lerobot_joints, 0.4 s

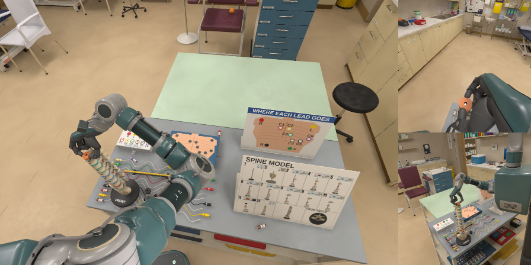R joints 43 32 -38 109 89 -84 3, 421 13 379, -45 23 -86, 43 90 2, 12, tips 18 27 107, 17 64 108, 6 45 65, -10 42 58, -21 41 52. Torso joints 897. Base. Camera 20 -324 969, 57 -8 -82, -20 -98 -5
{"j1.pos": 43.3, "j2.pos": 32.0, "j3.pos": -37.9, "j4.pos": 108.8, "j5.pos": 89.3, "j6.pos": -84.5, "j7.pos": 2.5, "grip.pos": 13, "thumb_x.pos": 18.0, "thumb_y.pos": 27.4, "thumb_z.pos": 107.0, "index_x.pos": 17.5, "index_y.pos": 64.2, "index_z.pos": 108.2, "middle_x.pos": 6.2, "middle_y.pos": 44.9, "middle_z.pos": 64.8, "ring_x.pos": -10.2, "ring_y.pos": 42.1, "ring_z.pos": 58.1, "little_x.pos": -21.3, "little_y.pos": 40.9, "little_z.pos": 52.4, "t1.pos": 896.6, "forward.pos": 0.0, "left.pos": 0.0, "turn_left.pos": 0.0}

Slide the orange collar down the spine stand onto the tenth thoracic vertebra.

{"j1.pos": 43.1, "j2.pos": 32.0, "j3.pos": -38.0, "j4.pos": 108.7, "j5.pos": 89.2, "j6.pos": -84.3, "j7.pos": 2.3, "grip.pos": 0, "thumb_x.pos": 17.7, "thumb_y.pos": 29.1, "thumb_z.pos": 105.8, "index_x.pos": 18.2, "index_y.pos": 59.1, "index_z.pos": 106.1, "middle_x.pos": 6.2, "middle_y.pos": 44.9, "middle_z.pos": 64.9, "ring_x.pos": -10.3, "ring_y.pos": 42.2, "ring_z.pos": 57.7, "little_x.pos": -20.9, "little_y.pos": 40.9, "little_z.pos": 52.4, "t1.pos": 896.6, "forward.pos": 0.0, "left.pos": 0.0, "turn_left.pos": 0.0}
